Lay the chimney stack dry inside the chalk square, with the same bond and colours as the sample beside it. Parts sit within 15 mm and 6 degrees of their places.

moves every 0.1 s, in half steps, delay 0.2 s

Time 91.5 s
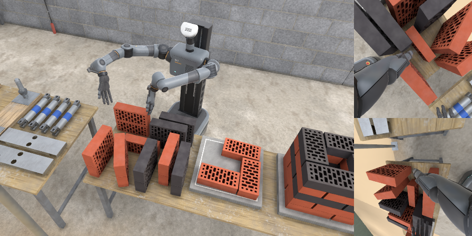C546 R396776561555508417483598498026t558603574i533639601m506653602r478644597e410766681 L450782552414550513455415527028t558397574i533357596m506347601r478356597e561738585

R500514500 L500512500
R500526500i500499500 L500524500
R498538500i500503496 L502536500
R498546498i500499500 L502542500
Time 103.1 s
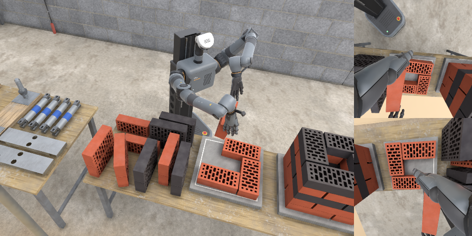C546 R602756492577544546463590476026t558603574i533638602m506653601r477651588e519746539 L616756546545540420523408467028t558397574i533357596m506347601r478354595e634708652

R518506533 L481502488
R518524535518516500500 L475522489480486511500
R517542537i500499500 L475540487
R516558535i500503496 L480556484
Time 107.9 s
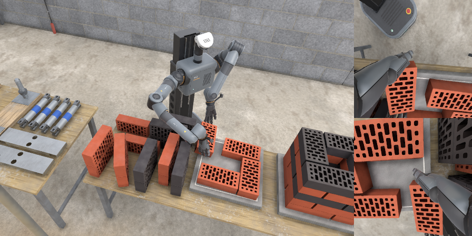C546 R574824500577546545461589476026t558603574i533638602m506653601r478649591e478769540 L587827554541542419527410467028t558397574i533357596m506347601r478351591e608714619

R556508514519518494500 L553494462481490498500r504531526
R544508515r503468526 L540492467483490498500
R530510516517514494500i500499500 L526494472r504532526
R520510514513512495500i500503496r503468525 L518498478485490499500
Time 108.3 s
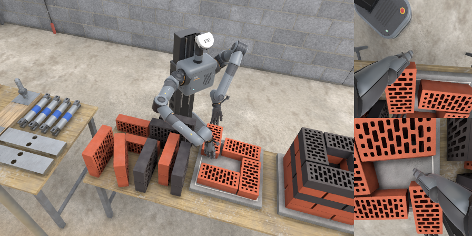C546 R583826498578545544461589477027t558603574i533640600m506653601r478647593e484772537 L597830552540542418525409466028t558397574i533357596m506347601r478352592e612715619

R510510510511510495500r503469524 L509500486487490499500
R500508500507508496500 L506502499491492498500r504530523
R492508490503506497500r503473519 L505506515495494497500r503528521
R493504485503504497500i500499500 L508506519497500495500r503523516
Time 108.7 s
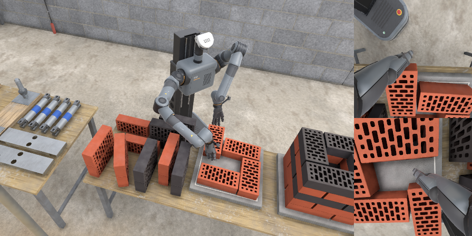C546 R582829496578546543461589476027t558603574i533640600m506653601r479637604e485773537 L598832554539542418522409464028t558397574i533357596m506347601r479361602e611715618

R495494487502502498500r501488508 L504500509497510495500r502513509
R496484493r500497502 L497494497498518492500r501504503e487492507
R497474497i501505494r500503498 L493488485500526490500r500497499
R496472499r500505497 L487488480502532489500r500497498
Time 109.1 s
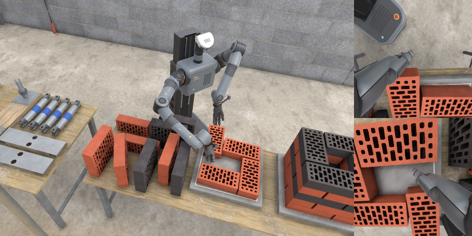C546 R580828493578546543462589475025t558603574i533637604m506653601r481620617e484773537 L598832557533541415515409462028t558397574i533357596m506347601r481379616e609714619

R498472500r499511493 L485488481502536491500r500495497
R500472500r498517487e497482503 L486490483502536491500r500494496
R500470500r498516486 L484490483502536491500r500493495
R500470500r499511489 L482490485504536491500r500492493
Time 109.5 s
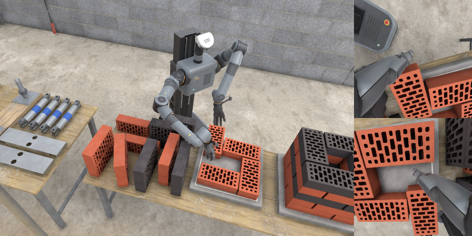C546 R580822493578545542462589476027t558603574i533640600m506653601r480631609e484770537 L594830552513541410497409458028t558397574i533357596m506347601r480373613e613715621

R500472500i500499500r499507493 L483490489504536491500r499488490
R500474500i500503496 L486492491502534491500r499489490
R502476502 L486494491502530491500r499491491
R502482502 L487494487501522494500
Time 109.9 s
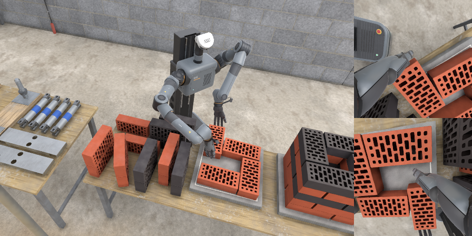C546 R580815493579545542462589476026t558603574i533639602m506653601r478645597e484768537 L589828549489544411478411459028t558397574i533357596m506347601r479359601e619716621

L488496476498512498500
R500496500 L488496464496504501500r500499499e492508483
Ri500499500 L486496454494500501500e489512478
R500496500i500503496 L484496446m500501502e494522475
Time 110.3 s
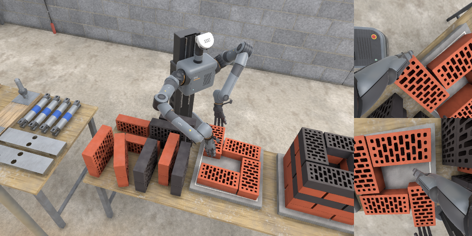C546 R580813493578545542461589476027t558603574i533640600m506653601r478645597e484767537 L586828544483544412473412462030t558397574i534355593m506345599r478355596e621718620

R502498498i500499500 L482496430493500504500i500503504m500501502e495528470
R501498494i501504494 L479496415i499506509m500504505r500503505e491532467
R498500492 L475496405487502505500i499509512m500506509r501505507e484534465
R496498493 L476496409i498512515m500508510r501507509
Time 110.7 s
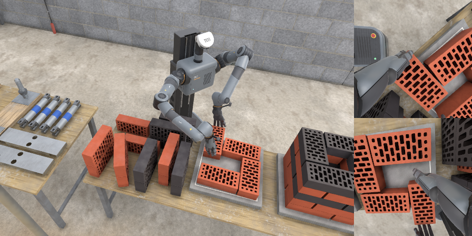C546 R581812494578545542461589476026t558603574i533638602m506653601r478645597e484767537 L584828536483547413473413458036t558397574i534349585m506340591r477349588e623725614

R499496496 L479496423i499510513m500507510r501509511
R502496500 L485496444i499511513m500510513
R502498500i500499500 L493496469490500502500i499511512
Ri500503496 L500498490494500501500i499510511r501508510
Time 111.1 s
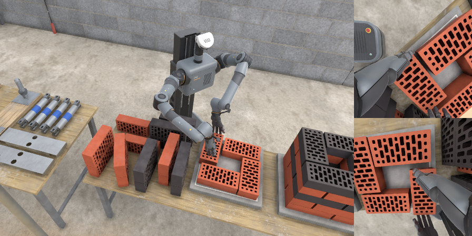C546 R580811493578545542461589476027t558603574i533640600m506653601r478645597e484767537 L580828523482546413473413460032t558397574i534354592m506343596r478352592e621731608

R502502498 L503500505494500501500i499510510m500508509r501509510
L507498511496500501500i499509509m500508508r501508509
Li499506506
Lm500506505
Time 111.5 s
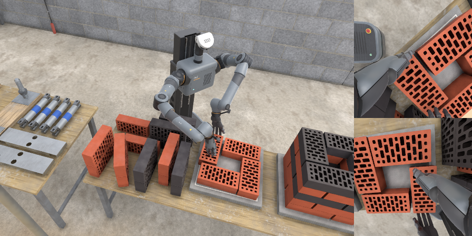C546 R581811493579545542462589476027t558603574i533640600m506653601r478645597e484767537 L581828525482547414472413459024t558397574i533362601m506351606r479359601e622731609

Ri500499500 Li500501502m500504503r500501501
R500500500i500503496 Lm500502501r500501500
R500502500i500499500 L498498502496500501500r500500499
R500506500i501504494 L497496515494500501500i500499499m500501500r500499499
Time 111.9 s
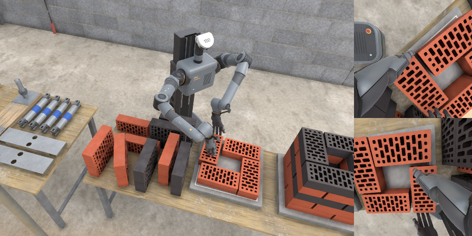C546 R581811493579545542462589476026t558603574i533639602m506653601r478645597e484767537 L581828525482546413472413459023t558397574i533362602m506353607r479361602e622730609

R500508500 L494496520494500501500i500498498m500499499r500497497
R500508500 L493498514i501496495m500496496r500496496
L493498495496500501500i501496495m500496496r500497496
L492496475494500501500i500496496m500496496r500498497
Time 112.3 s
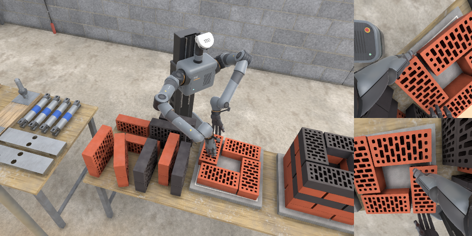C546 R581813493578545542462589476027t558603574i533640600m506653601r478645597e485767537 L580827528482544412473412462024t558397574i533361601m506352606r478358600e620727611

R500496500 L491496467494498501500
R500492500i500499500 L491498467m500500501
R500490500i500503496 L492498475i500502502m500501502r500499500
R500494498 L497500488497502503500m500501502r500501502
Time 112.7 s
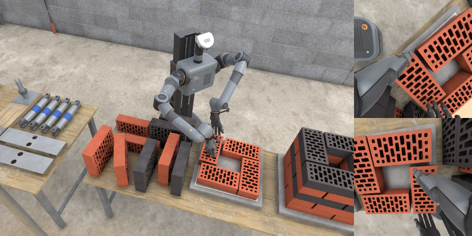C546 R581812493578545542462589476026t558603574i533638602m506653601r478645597e485767537 L579827523483543411473411462031t558397574i534354593m506344597r478353592e619730609

R497498497 L500502502498502500500i500504504m500503504r500502503
L503504516500500500500m500504505r501504506
L504502518m500504505r501505506
Ri500499500 L505500511i500501501m500502502r500502503
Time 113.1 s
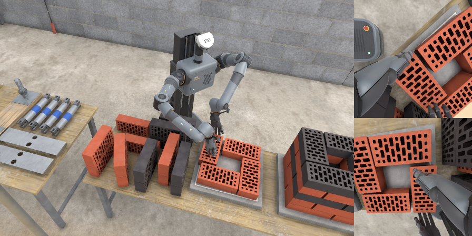C546 R581811493578545542462589476027t558603574i533640600m506653601r478645597e485767537 L579828525482544412473412461028t558397574i533358597m506347601r478355596e620730609

Ri500503496
R502500502i500499500 L502502502500500500500i500499500m500499499r500499498
Ri501504494
R502502500 L501500506502500500500
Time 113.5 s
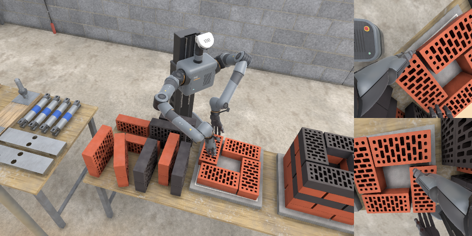C546 R581811493579545542462589476026t558603574i533638602m506653601r478645597e484767537 L579828526482544412473412462028t558397574i533357596m506347602r478357599e620729609

R500506500 L505500513503500497500i500500499r500501500
R500510500 L505500515i500501500r500501500
R500508500 L504500509500500500500r500497496
R500504500 L499498494498500502500i500501500
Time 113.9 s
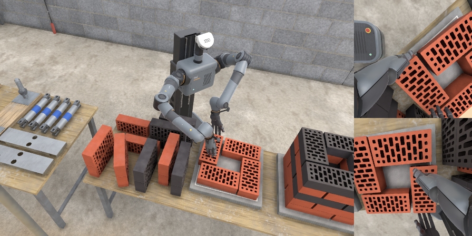C546 R581813493578545543462589476027t558603574i533640600m506653601r478645597e485767537 L580828528483545412472413461027t558397574i533359599m506347601r479361603e620728610

Ri500499500 L493496477495500503500i500501500
R500498500i500503496 L491496467494500501500i500497496
R500492500 L491498467496500501500
R500490500 L494498475i500497496r500498497
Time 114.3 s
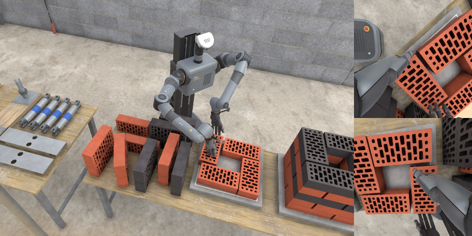C546 R581812493578545542462589476026t558603574i533639602m506653601r478645597e485767537 L579827524483544412473412462028t558397574i533358598m506347601r478356598e620729609

R498494498 L497500488496502501500m500500499
R497498497 L500502500498502500500i500503502r500503503
Ri500499500 L503502514500500500500i500500499m500501501r500501500
Ri500503496 L506502517500500500500i500499497r500500498
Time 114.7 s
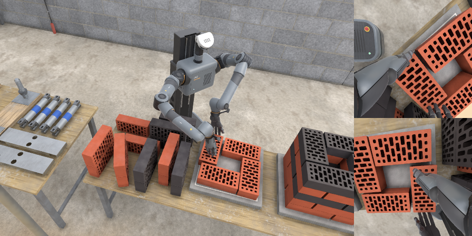C546 R581811493579545542462589476027t558603574i533640600m506653601r478645597e485767537 L579828524482546413472413460028t558397574i533359599m506346600r478357599e620731609

Ri500499500 L505500511i500497495r500498496
R502500502i501504494 L503500503i500498497
Li500500499
hold
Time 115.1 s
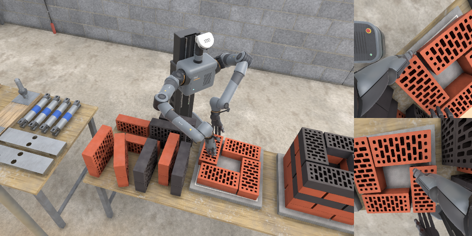C546 R581811493579545542462589476026t558603574i533638602m506653601r478645597e485767537 L580828526482545413472413460027t558397574i533359599m506347601r478358600e621729610

R500498500 L500492502i500499499
L500478502i500499499
R500496500 L500462500
R500494500i500499500 L500448500i500498498
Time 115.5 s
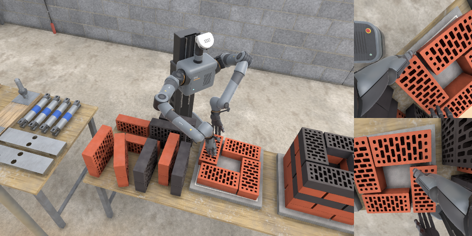C546 R581811493578545542462589476027t558603574i533640600m506653601r478645597e485767537 L580825526482545413472413460027t558397574i533360601m506347601r478358600e622728611

R500494502i500503496 L498440502500500498500e505472523
R500494502 L495438505498500498500e499470525
R500494500 L488450511495500495500i500499498
L482470518490502492500i500499498
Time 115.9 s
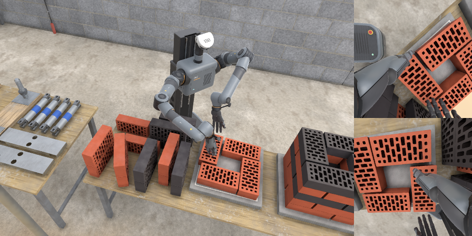C546 R581810493578545542462589476026t558603574i533640600m506653601r478645597e485766537 L579812527483545412471412461028t558397574i533359599m506347601r478358600e623723616

R500498500 L480494519490502492500
Ri500499500 L485518516494500493500i500499499
Ri500503496 L492532508497500495500i500499499
Ri500499500 L497540503
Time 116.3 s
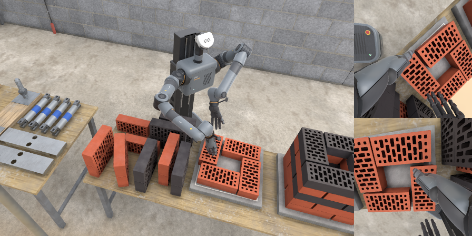C546 R581809493578545542462589476026t558603574i533639602m506653601r478645597e485766537 L576812531485541410466412466027t558397574i533360600m506347601r478358600e617718618

Ri501504494 L500542500i500499498
L500542500
L500538500
L500532498i500497496
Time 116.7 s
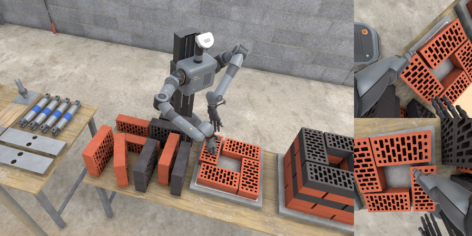C546 R581809493578545542462589476026t558603574i533639601m506653601r478645597e485766537 L576820531485540410465412467027t558397574i533360601m506347601r478358600e612720614

L498520490
L494508481
Ri500499500 L492502475
Ri500503496 L490502474
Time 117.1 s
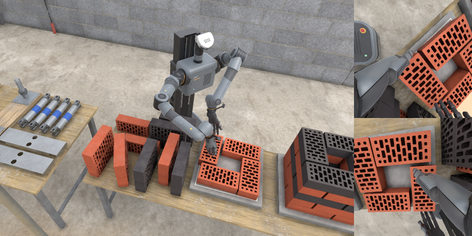C546 R581809493578545542462589476027t558603574i533640600m506653601r478645597e485766537 L575825528485540410465412467027t558397574i533360601m506347601r478358600e610724610

L493500479
L497498486i500499498
R497502497 L497498497i500499498m500501501r500500499
L501498506r500500498
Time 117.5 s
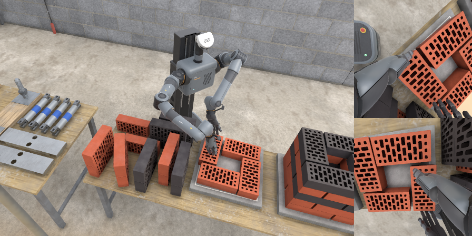C546 R581809493578545542462589476027t558603574i533640600m506653601r478645597e485766537 L574825526485542411464413465028t558397574i533358597m506346601r478356597e611726609

Ri500499500 L502500508i500499498
Ri500503496 L501500504i500499497r500499497
R500500502i500499500 Li500498496r500499496
R502500502i501504494 L502498500i500499498
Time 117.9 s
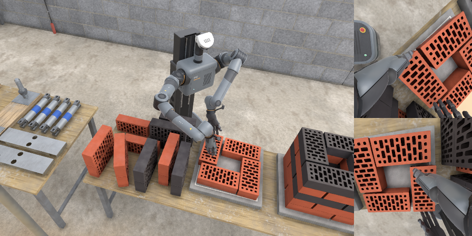C546 R581809493579545542462589476026t558603574i533639602m506653601r478645597e485766537 L574825527485541410465413467027t558397574i533359598m506347602r478357599e610725609

Li500498497r500499497
L500500498i500498496r500499499
R500500500 L498500490i500498496r500502503
L494500481i500498496r500501503
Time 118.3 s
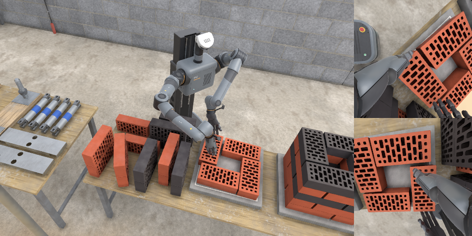C546 R581809493578545542462589476027t558603574i533640600m506653601r478645597e485766537 L574825527485540410465412467028t558397574i533358598m506347601r478355595e610725610

L491500471i500498496r500501501
Ri500499500 L491500467i500500497r500501502
Ri500503496 L491500469i500499497
R497504497 L494500481493502504500i500500497m500503504r500503504
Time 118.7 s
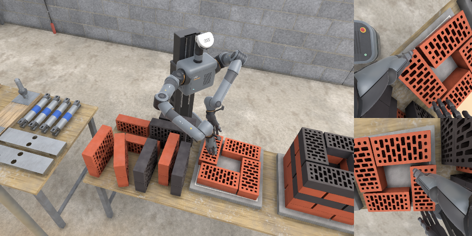C546 R581809493578545542462589476026t558603574i533639601m506653601r478645597e485766537 L574825524486543411464414464032t558397574i534354592m506344597r478352592e611728607

R495502497 L500500500i500501499m500506508
L505500513i500503501m500507509r501505506e487478513
L506500519i500502504r501506507
Ri500499500 L506498517i500502505m500505505
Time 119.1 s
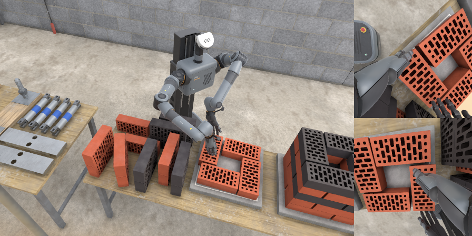C546 R580809493578545542462589476027t558603574i533640600m506653601r478645597e484766537 L574825525484542410465413465030t558397574i534355590m506347601r478355596e611727608

R504500501i500503496 Li500502505m500503503r500501501
L502500502i500502504m500499499r500498498
Lm500498498
Lm500498497
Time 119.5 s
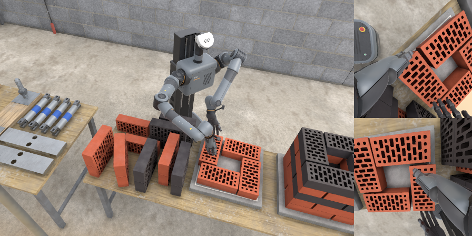C546 R581809493578545542462589476027t558603574i533640600m506653601r478645597e485766537 L574825527484540410465412467028t558397574i533357595m506349604r478357598e610725610

Ri500499500 L498500498
L496500491m500499499
L496500480
R502500500i501505494 L494500473m500501501
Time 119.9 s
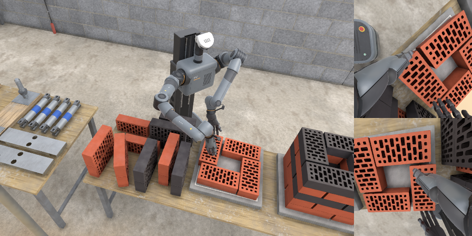C546 R581809493578545542462589476025t558603574i533637603m506653601r478645597e485766537 L574825525484540410465412467029t558397574i533357596m506347601r478355596e610725609

L491498467m500501502
L490498463i500503503r500503503
L490500465m500504505
L495500477i499504505m500507508r501504506
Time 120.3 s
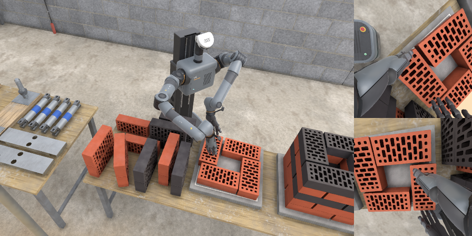C546 R581809493578545542462589476026t558603574i533640600m506653601r478645597e485766537 L573825522485543411465414464033t558397574i534353591m506342595r478351591e611729607

L500498500i500503505m500506507r501505507
Ri500499500 L506498519r501505506
Ri500503496 L510498528i499505507m500506507
L510498528i500502502r500503502
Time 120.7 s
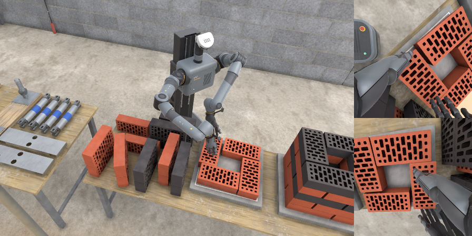C546 R581809493578545542462589476026t558603574i533639601m506653601r478645597e485766537 L573825522485542411465413465029t558397574i533356595m506347601r478356597e610728607

R502500502 L509498523i500499498m500499499r500499499
L507500511i500498497m500497497r500498498
hold
Ri500499500
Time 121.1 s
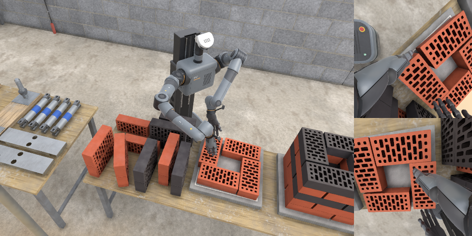C546 R581809493579545542462589476027t558603574i533640600m506653601r478645597e485766537 L575825527484540410465412467027t558397574i533359599m506348603r478356598e610724610

Ri500503496
L500492500
L500478500
L500460500
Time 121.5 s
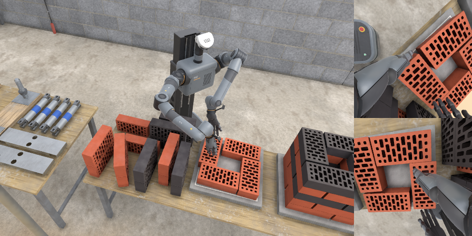C546 R581809493578545542462589476026t558603574i533639601m506653601r478645597e485766537 L575825527484540410465412467027t558397574i533359600m506347602r478356597e611724610

R498500498i500499500 L500446500
R495500503 L500442500
R489502513499502504500i500503496 L500444500
R480504529496506509500 L500458500
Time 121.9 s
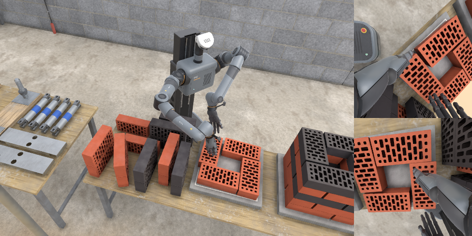C546 R581810493578545542462589476025t558603574i533638603m506653601r478645597e485766537 L575814527484540410465412467027t558397574i533360600m506347602r478356597e615721614

R466506549495508515500 L500476500
R456510561494508520500 L498490500
R451514564492510520500
R457520557494508518500
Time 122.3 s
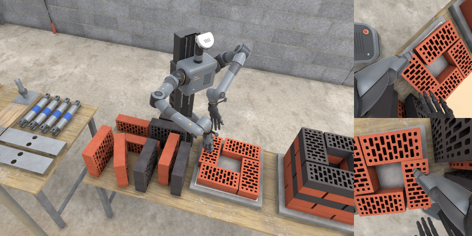C546 R573812504575556535449583475027t558603574i533640600m506653601r478645597e476762541 L575808527484540410465412467027t558397574i533360600m506347602r478356597e617719617

R470526541497504513500i500499500
R485536524498502509500i500503496 L502500500
R496542509
R500544502
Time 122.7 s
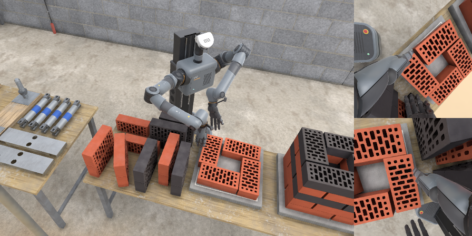C546 R567817511571563530442577475026t558603574i533638602m506653601r478645597e469760545 L575808527484540410465412467027t558397574i533360600m506347602r478356597e617719617

R500544500
R500542498i500499500
R502536498i500503496e503502497
R508526498e509504494
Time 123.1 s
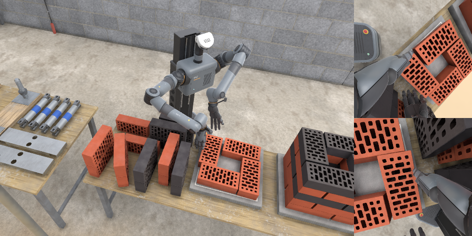C546 R567827512571564531442577475026t558603574i533639601m506653601r478645597e470763544 L575808527484540410465412467027t558397574i533360600m506347602r478356597e617719617

R516514497e514506491
R521506495
R527502492
R527500492 L500500500
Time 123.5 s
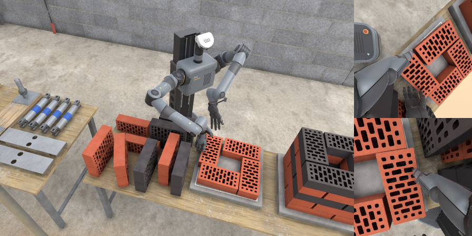C546 R569831511571564531441577475027t558603574i533641598m506653601r478645597e473764543 L575808527484540410465412467027t558397574i533360600m506347602r478356597e617719617

Ri500500499
R507500496i500497502
R496498501i500499500 L504502499
R495498503i500497502
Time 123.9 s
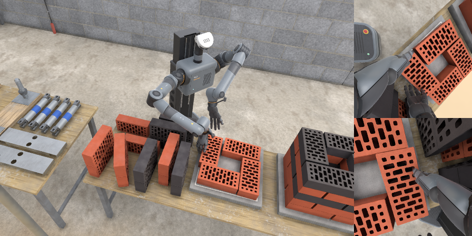C546 R570831510570565529440576476028t558603574i533643597m506653601r478645597e475764542 L574808527484540410465412467027t558397574i533360600m506347602r478356597e617719617

R498500502i500501497
R500498502i500501496 L500498500
hold
R500500500i500501496 L498500500
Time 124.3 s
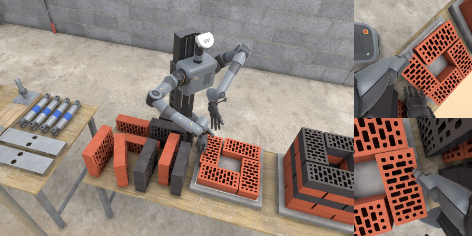C546 R570831511571564530441577475028t558603574i533642597m506653601r478645597e473764542 L575808527484540410465412467027t558397574i533360600m506347602r478356597e617719617

R502500498i500501500
R505498497i500499503 L498498498
R514498497
R521498495i500499501
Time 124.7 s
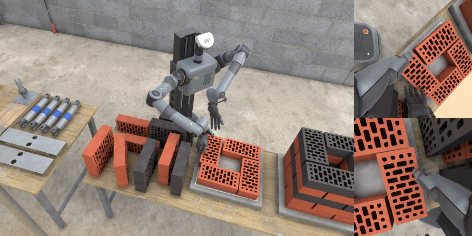C546 R571831510571564531441577475029t558603574i533644595m506653601r478645597e474764542 L575808527484540410465412467027t558397574i533360600m506347602r478356597e617719617

R525496494i500498502 L500500502
R523496493
R513496495i500497504
R498496500
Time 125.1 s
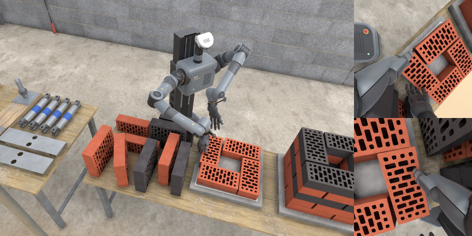C546 R573831510570564530440577477030t558603574i534646591m506653601r478645597e477765541 L574808527484540410465412467027t558397574i533360600m506347602r478356597e616719617

R487496505 L504500501
R481498508i499495506 L502498502
R483500508i499495506
Ri500498502
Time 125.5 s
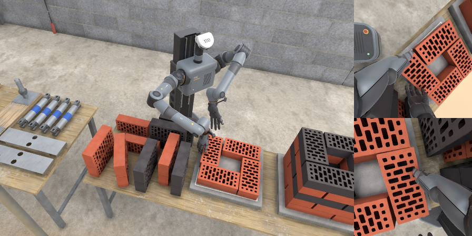C546 R571831510571564530441577475028t558603574i533643596m506653601r478645597e474764542 L575808527484540410465412467027t558397574i533360600m506347602r478356597e617719617

R496500499i500501499 L498500498
hold
R498500500 L498500500
R498494500
